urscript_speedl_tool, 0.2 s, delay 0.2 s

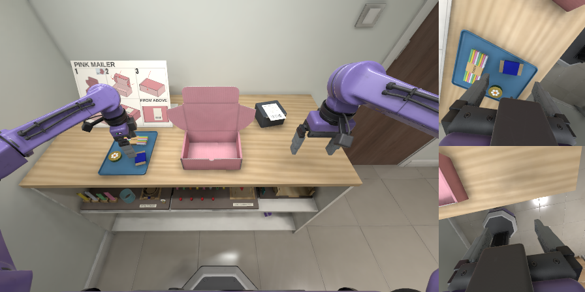R 270 399 324, 0 100 0, 100 0 -2, 94. L -335 515 440, 0 100 0, 30 0 -96, 94. Base. Head 0 50. Camera 619, 0 77 64, 100 0 0

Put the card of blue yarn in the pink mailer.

speedl(in_tool([0.000, 0.000, 0.000, 0.00, 0.00, 0.00]), a=5) # right
rq_move(0) # right
speedl(in_tool([-0.001, -0.002, 0.146, 0.00, 0.00, 0.00]), a=5) # left
rq_move(0) # left
set_base([0.000, 0.000, 0.00])
set_head([0.00, 0.00])
